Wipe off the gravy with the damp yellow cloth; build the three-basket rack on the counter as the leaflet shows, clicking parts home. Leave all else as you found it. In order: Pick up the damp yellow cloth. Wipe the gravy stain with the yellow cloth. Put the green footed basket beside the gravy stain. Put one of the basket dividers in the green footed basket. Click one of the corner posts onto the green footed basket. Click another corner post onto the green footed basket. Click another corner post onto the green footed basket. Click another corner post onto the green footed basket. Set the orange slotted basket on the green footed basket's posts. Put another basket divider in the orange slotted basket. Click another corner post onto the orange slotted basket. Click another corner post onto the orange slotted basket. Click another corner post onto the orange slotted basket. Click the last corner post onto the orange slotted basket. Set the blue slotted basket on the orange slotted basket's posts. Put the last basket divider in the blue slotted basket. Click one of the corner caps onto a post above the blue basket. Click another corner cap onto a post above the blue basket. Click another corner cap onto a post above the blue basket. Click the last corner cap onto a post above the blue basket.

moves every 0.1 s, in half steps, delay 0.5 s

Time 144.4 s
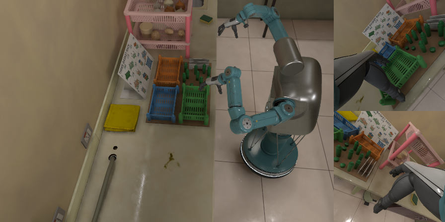C555 R589794604500600500406500533096t515488623i521606624m504606625e664782633 L551810499500600500594500467096t515512623i521394624m504394625e580792424

hold
R500496500 L500496500
R502488500e496496499 L502488500e499500504
R504478500e496490499 L502476500e499496506
R504468498e498480496 L502468500e501486508
R502460498500500502500e499470494 L502460500500500502500e505476507
R500452500e499464492 L502454500e507470507
R500444500e499456488 L502444500e507462509
R502450500e499460490 L502450500e507466509
R500456500e501460490 L500456500e507466507
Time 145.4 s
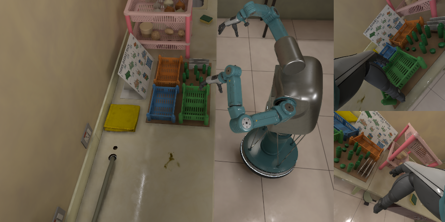C555 R589790604500600500406500533096t515488623i521606624m504606625e663781633 L551807499500600500594500467096t515512623i521394624m504394625e580792425

R500464500e503464494 L498464500e509468505
R500460500e503462492 L500460500e509466505
R500462500e503462494 L500462500e508468503
R500458500e503460492 L500458500e509464505
R500458500e503460492 L500458500e509464505
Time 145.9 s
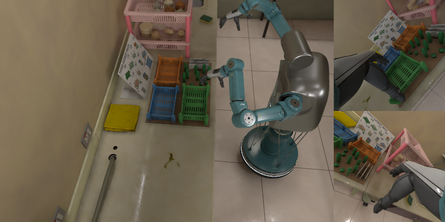C555 R590777604499600500406499533096t515488623i521606624m504606625e663771630 L551794499499600500594501467096t515512623i521394624m504394625e582783427

R500464500e503464494 L500464500e508468503
R500464500e503462494 L498464500e506468503
R498462500e503460494 L498462500e507466505
R498458500e503458492 L500458500e507464505
R500462500e503462494 L500462500e507466505
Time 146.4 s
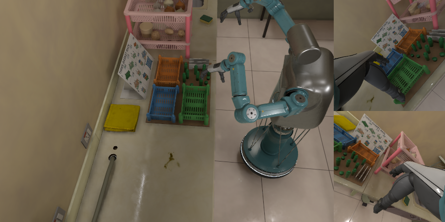C555 R590766604499600500406499533096t515488623i521606624m504606625e664761628 L551783499499600500594501467096t515512623i521394624m504394625e584774429

R500464500e501464494 L500464500e507468505
R498462500e501462494 L500462500e507466505
R498456500e501458492 L500458500e507462507
R500460500e503458494 L500458500e507464507
R500462500e503460494 L498460500e507466507
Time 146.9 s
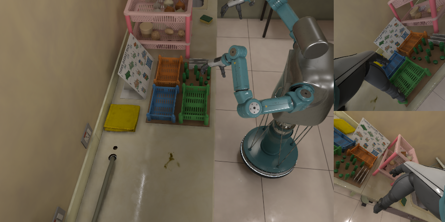C555 R590756604499600500406499533096t515488623i521606624m504606625e665750626 L551772499499600500594501467096t515512623i521394624m504394625e586765430

R498464502e501464494 L498466500e505470505
R498466502e499466494 L498468500e505472505
R498466500e499464494 L498466500e503472508
R500466500500500498500e499466494 L500466500500500498500e503474510
R500472500e502468498 L500472502e503478508
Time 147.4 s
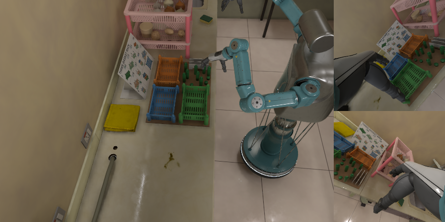C555 R590745604499600500406499533096t515488623i521606624m504606625e665740625 L551762499499600500594501467096t515512623i521394624m504394625e588756431

R498482500e502476502 L498480500e503484506
R498492500 L498492500e501496506
hold
hold
hold
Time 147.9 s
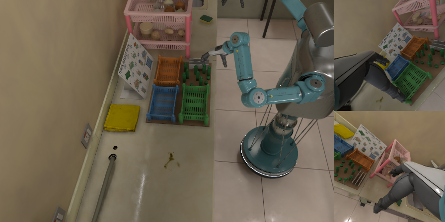C555 R589736604500600500406500533096t515488623i521606624m504606625e665731623 L551753499500600500594500467096t515512623i521394624m504394625e589748433

hold
L502498500
B500500501
B503501505
B506502512
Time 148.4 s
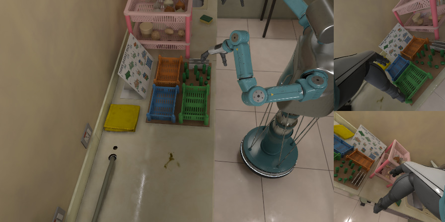C555 R589735604500600500406500533096t515488623i521606624m504606625e666728623 L550751499500600500594500467096t515512623i521394624m504394625e589747434

B510504521
B514506529
B518507536
B522509542
B525510549
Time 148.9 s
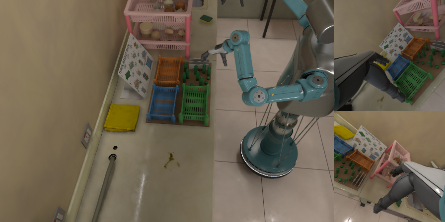C555 R587734603500600500405500532096t515488623i521606624m504606625e664727623 L550751498500600500595500468096t515512623i521394624m504394625e589747434

B527511555
B530513561
B532514565
B534515570
B536516574
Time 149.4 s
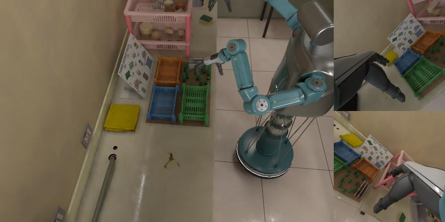C555 R564734587500600500402500519096t515488623i521606624m504606625e641727618 L542751478500600500598500481096t515512623i521394624m504394625e589747421

B538517577
B539518578
B539518580
B539518581
B539518581
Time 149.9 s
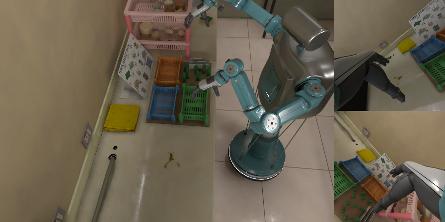C555 R528734550500600500400500494096t515488623i521606624m504606625e596727600 L533751439500600500600500506096t515512623i521394624m504394625e593747396

B539517580
B538517578
B537517576
B536516573
B534515569
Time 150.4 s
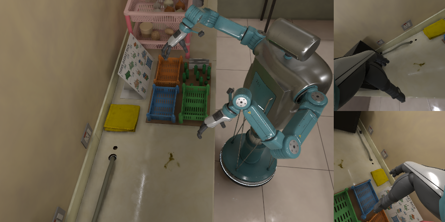C555 R498734493500600500407500464096t515488623i521606624m504606625e548727562 L537751389500600500593500536096t515512623i521394624m504394625e606747367

B532514565
B529512560
B526511554
B524510548
B521508541
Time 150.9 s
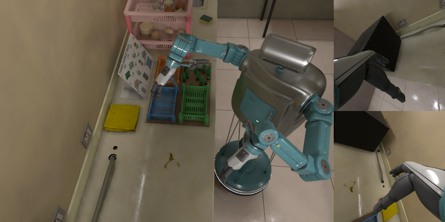C555 R486734433500600500421500438096t515488623i521606624m504606625e514727513 L554751344500600500579500562096t515512623i521394624m504394625e627747344

B517507534
B513505527
B509504520
B506502512
hold
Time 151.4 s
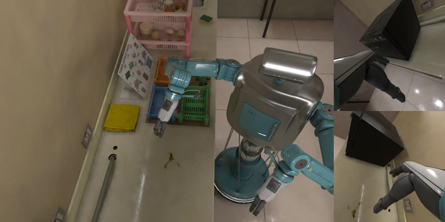C555 R489734389500600500436500423096t515488623i521606624m504606625e499727470 L575751316500600500564500577096t515512623i521394624m504394625e647747331

hold
hold
hold
hold
hold
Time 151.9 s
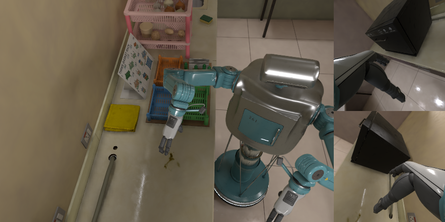C555 R493734372500600500443500418096t515488623i521606624m504606625e495727452 L584751307500600500557500582096t515512623i521394624m504394625e656746327

hold
hold
hold
hold
hold
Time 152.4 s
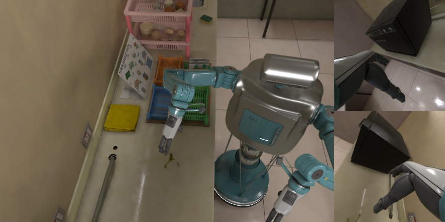C555 R493734373500600500443500418096t515488623i521606624m504606625e495727452 L584751308500600500557500582096t515512623i521394624m504394625e656746327

R502502498498502496500
R505508495495504489500
R511512491491506479500e496506513
R515514488488510471500e496500515
R518516486485514464500e494502519
R522516483482516454500e493506521
R524514483481522442500e491510525
R524510481482528432500e491512527
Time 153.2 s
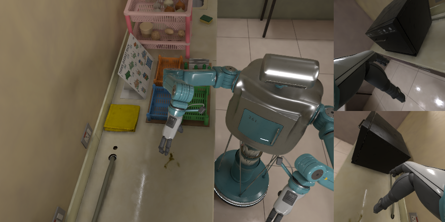C555 R494735372504600498442501419096t515488623i521606624m504606625e495728452 L584751308500600500557500582096t515512623i521394624m504394625e656746327

R522502481482534422500e490516533
R516494482481540412500e491514537
R506484483484546401500e491518541
R488476483487552391500e491522539
R464468486489558380500e494518547
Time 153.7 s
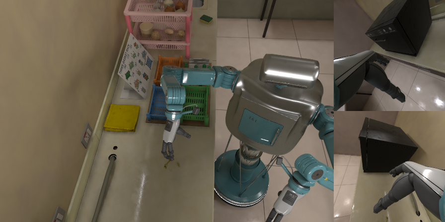C555 R500739368539590482434514426096t515488623i521606624m504606625e493730457 L584751308500600500557500582096t515512623i521394624m504394625e656747327

R438466491492562370500e494522547
R409468499493564362500e496524547
R378480511492566354500e498522551
R350502527493568348500e500524552
R332524545491570344500e502524552
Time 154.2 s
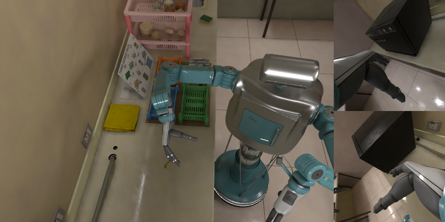C555 R504734361579531447441561447096t515488623i521606624m504606625e491734467 L583751308500600500557500582096t515512623i521394624m504394625e656746327

R323554566486570340500e504526552
R321586588480570341500e509524553
R332616607474572342500
R352640625471576346500
R372656643466580357500
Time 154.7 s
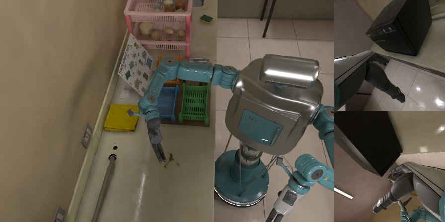C555 R475725361516452414521587456096t515488623i521606624m504606625e490740480 L583751308500600500557500582096t515512623i521394624m504394625e656747327

R384652669463586376500
R396648690465588394500
R423640697466586407500
R457634689467584415500
R485626675470580423500
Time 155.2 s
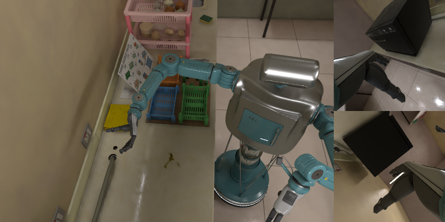C555 R426752387415500448552503415096t515488623i521606624m504606625e492746494 L583751308500600500557500582096t515512623i521394624m504394625e656746327

R507616656474574433500
R523602636475568443500e520514528
R533586617478562450500e517514526
R536570596481552458500e517514522
R535556574484542466500e516512516
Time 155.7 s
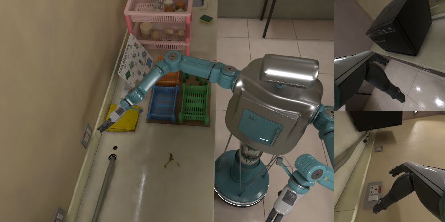C555 R404794438434575500457462418096t515488623i521606624m504606625e497753506 L583751308500600500557500582096t515512623i521394624m504394625e656746327

R531544557489534473500
R523530539491526479500
R515520524496516486500
R507508509
hold
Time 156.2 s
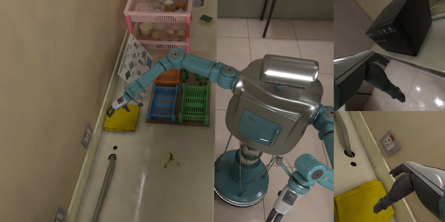C555 R411820473483598505407486467096t515488623i521606624m504606625e502756514 L583751308500600500557500582096t515512623i521394624m504394625e656747327

hold
R498502500500506500500 L502502504499504506500
R498508500498514500500t500502501i500498501m500497500 L507506507497510512500
R500518500500522500500t500508501i500492501m500492500 L513510510496518519500
R500528498500528500500t500511501i500489501m500488500 L518510514495524523500
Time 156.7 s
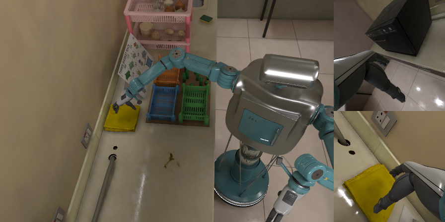C555 R418828482500600500401500487096t515488623i521606624m504606625e503757516 L583751308500600500557500582096t515512623i521394624m504394625e656747327

R500550500500528500500t500512500i500487500m500488500 L518508516495526527500
R500566500500522502500t500512500i500489500m500488500 L516508516497526527500
R500562500500514502500t500511501i500494501m500496500 L516510516499528526500
R500544498t500503500i500499500m500499500 L518510516501528528500
R500522500t500504500i500498500m500498500 L518510514501528528500
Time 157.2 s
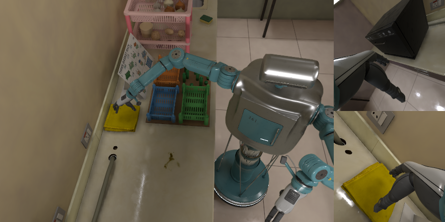C555 R417830482500600500400500497096t515491624i521602625m504603625e503757515 L584752309492600499563506578096t515512623i521394624m504394625e662751326

Rt501517498i500489499m500493499 L518510514501528526500
Rt500499500i500500499m500498500 L516510512503528524500
Ri500502500m500499500 L513510510505526522500
Rt499491500m500501500 L509510507504522518500
L507508505502514514500
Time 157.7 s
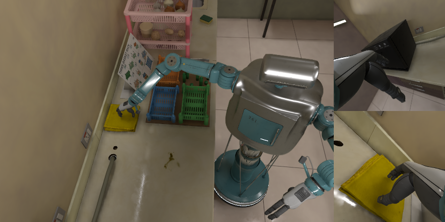C555 R417844482500600500401500513066t515508625i521588626m504590625e497756506 L588754313467595501576526560096t515512623i521394624m504394625e679762329

hold
L502500502500502502500
L500500500
hold
hold
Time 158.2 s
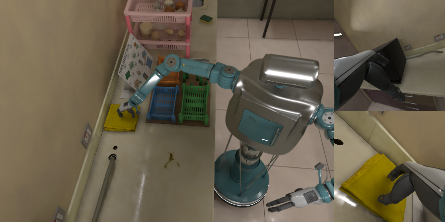C555 R417844482500600500401500513062t515508625i521586626m504586625e497756506 L591757317450586513581541542096t515512623i521394624m504394625e691770334

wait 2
R500504498
R500508498
R500510498
R500512500
R500512498
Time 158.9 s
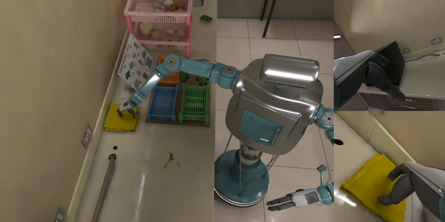C555 R417844482500600500401500513063t515508624i521586626m504586625e497756506 L592757317447584514581544539096t515512623i521394624m504394625e692771335

R500512498
R500512498
R500512498
R500512498
R500512496
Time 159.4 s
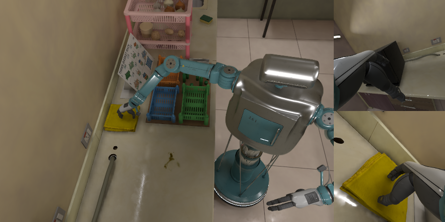C555 R417847482500600500401500513063t515508624i521586626m504586625e496757504 L592757317448584514581544539096t515512623i521394624m504394625e692771335

R500514496m500501501
R500498500
R500496502
Rt502499501i501501500
Rm500501500
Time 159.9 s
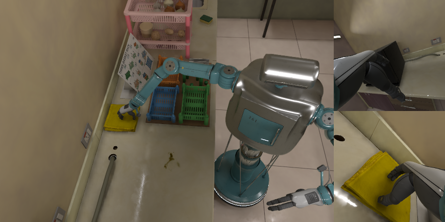C555 R417850481499600500401499513063t515508624i521586626m504586625e495757501 L592757317447584514581544539096t515512623i521394624m504394625e692771335

Rm500502500
Ri500501499
Rt500503500i500496500m500495500
R500504500t500502499i500495500
Rt500503499i500494500m500495500
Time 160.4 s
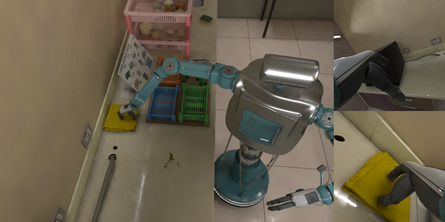C555 R417849481499600500401499513063t515507625i521586626m504586625e495757501 L592757317448584514581544539096t515512623i521394624m504394625e692771335

R500504500t500504500i500495500m500495500
R500504500t500505500i500495500m500495500
Rt500505500i500495500m500495500
R500504500t500505500i500495500m500495500
R500506500t500505500i500495500m500495500
Rt500505500i500495500m500495500
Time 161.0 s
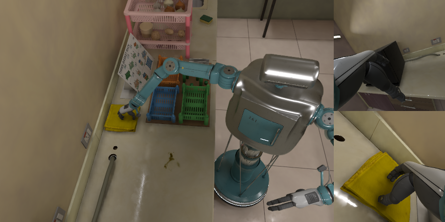C555 R417849481499600500401499513057t515509624i521582625m504581625e495757501 L592757317447584514581544539096t515512623i521394624m504394625e692771335

Rt500505500i500495500m500495500
Rt500505500i500495500m500495500
Rt500505500i500495500m500495500
Rt501505500i500495500m500495500
R502506502t501505500i500495500m500495500
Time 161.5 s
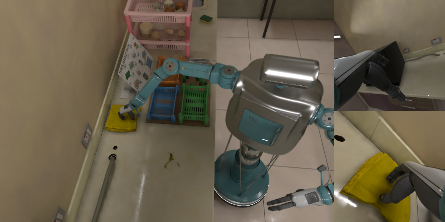C555 R417850481499600500401499513046t515514624i521575625m504575625e495757501 L592757317447584514581544539096t515512623i521394624m504394625e692771335

Rt500505500i500495500m500495500
Rt500505500i500494500m500495500
R500506502t500506500i500494500m500495500
Rt500506500i500494500m500495500
Rt500507500i500493500m500495500
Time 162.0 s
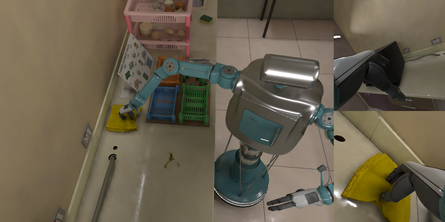C555 R417850481499600500401499513034t515519624i521569626m504568625e495757501 L592757317447584514581544539096t515512623i521394624m504394625e692771335

Rt500508499i500492499m500494499
Rt501503499i500491499m500494499
R500506502i500491499m500494499
Ri500497499m500495500
R502506502m500495500
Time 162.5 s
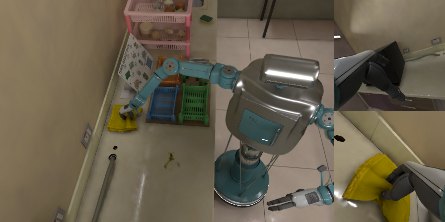C555 R417850481499600500401499513025t515523625i521562626m504562626e495757501 L592757317447584514581544539096t515512623i521394624m504394625e692771335

Rm500494500
Rt501511498i499491497m500496498
R502506502t503527493i498481493m500492495
Rt505541484i498473487m500487492
Rt505542481i498472485m501486492
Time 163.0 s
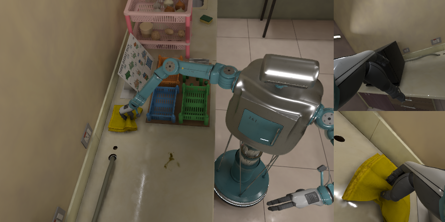C555 R417849481499600500401499513020t515522625i521557626m504557626e495757501 L592757317447584514581544539096t515512623i521394624m504394625e692771335

Rt506541481i499472485m501486493
hold
Rt505541481i497471485m500485493
Rt506542480i497469484m503485493
Rt506543479m504485493
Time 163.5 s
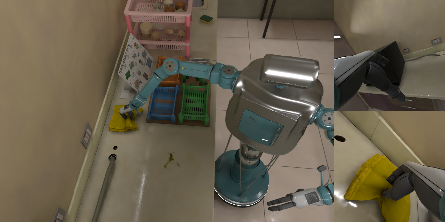C555 R417850481499600500401499513011t514528624i520553625m503554625e495757501 L592757317447584514581544539096t515512623i521394624m504394625e692771335

Rt506545479i496469483m504485493
Rm502484492
Rt506546478i496470482
R500498500t506547477m502483491
R500484500
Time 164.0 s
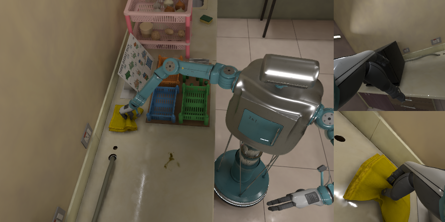C555 R417849481499600500401499513009t515527624i521551626m502552625e495757501 L592757317447584514581544539096t515512623i521394624m504394625e692771335

R500466500
R502440500
R500418500
R500408500
R504410498
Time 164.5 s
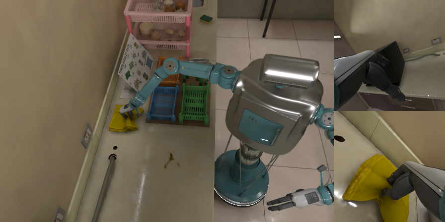C555 R417849481499600500401500513008t515527625i521550626m504551626e495757501 L592757317448584514581544539096t515512623i521394624m504394625e692771335

R524422479500494498500
R547436460500488498500e524498535
R568458443500484500500e524498533
R579478436500482500500
R584490431500480498500
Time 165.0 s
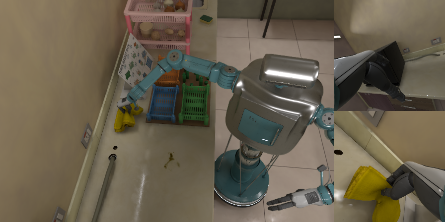C555 R417830481499600500401499513008t515527625i521550626m504550626e500756512 L592757317447584514581544539096t515512623i521394624m504394625e692771335

R584494429500478498500
R584498429500478498500
R584502431500480498500
R584504431500480498500
R584504429500480498500
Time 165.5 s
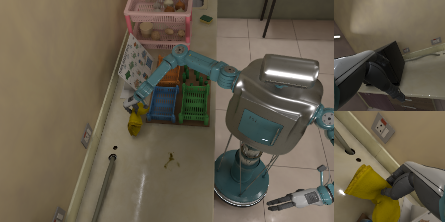C555 R433818468499600500400499501008t516527625i521550626m504550626e507756520 L592757317448584514581544539096t515512623i521394624m504394625e692771335

R584506429500480498500
R584508431500480498500
R584514431500478498500
R579522434500480500500
R560538450500486500500
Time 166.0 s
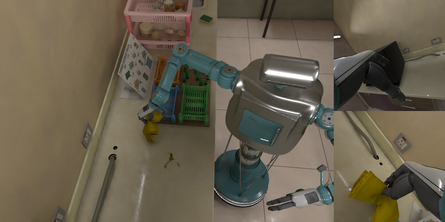C555 R455818450500600500402500482008t518527625i521551626m504550626e508755522 L592757317448584514581544539096t515512623i521394624m504394625e692771335

R539554469500490498500
R518562486
R505564495
R500564500
R500562500
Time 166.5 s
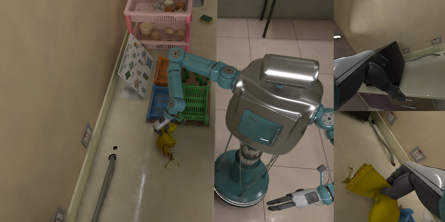C555 R477822432500600500406500465007t519527625i521551626m504549626e501754514 L592757317448584514581544539096t515512623i521394624m504394625e692771335

R500554502e487506473
R500542502
R498524500
hold
hold
